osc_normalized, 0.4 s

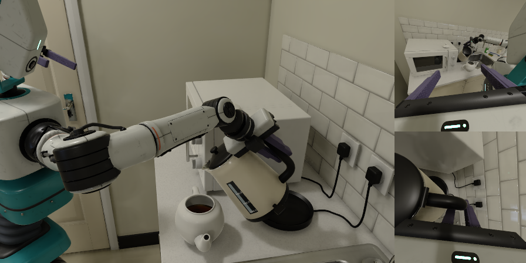R 428 -661 251, 70 -36 -62, 30 -64 71, 23. L 275 74 423, 25 -91 -32, -89 -35 30, 128. Camera -275 -890 671, 73 53 -45, 58 -81 -1

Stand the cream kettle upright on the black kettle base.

[-0.031, -0.140, -0.069, 0.223, 0.077, -0.378, 1.00, 0.000, 0.000, 0.000, 0.000, 0.000, 0.000, -1.00]
